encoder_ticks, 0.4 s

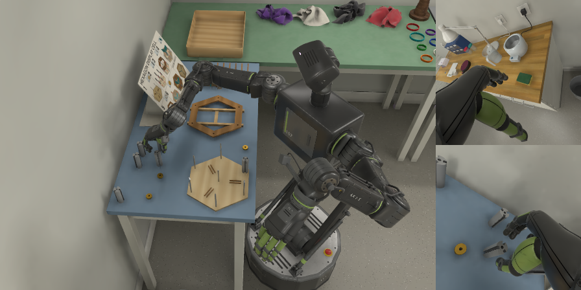R joints 82 64 -82 104 50 -89 86, 519 -392 952, 0 0 -100, 67 -74 0, 44, tips 15 17 124, 24 76 126, 7 76 125, -10 40 66, -21 39 60. L joints 125 49 -80 72 86 -98 22, 523 340 1287, -1 0 -100, -100 0 1, 96, tips 15 12 123, 21 -106 124, 4 -106 125, -13 -107 122, -28 -104 102. Torso joints 400. Base. Camera 910 681 2207, -36 -56 -75, -82 57 -3
2984,2777,1116,3226,2618,1031,3032,44,15,17,124,24,76,126,7,76,125,-10,40,66,-21,39,60,3468,2608,1139,2866,3028,930,2301,96,15,12,123,21,-106,124,4,-106,125,-13,-107,122,-28,-104,102,400,0,0,2048

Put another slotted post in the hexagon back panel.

2946,2774,1107,3219,2593,1065,3053,31,15,23,124,24,67,126,7,69,125,-10,40,66,-21,39,59,3468,2608,1139,2866,3028,930,2301,96,15,12,123,21,-106,124,4,-106,125,-13,-107,122,-28,-104,102,400,0,0,2048
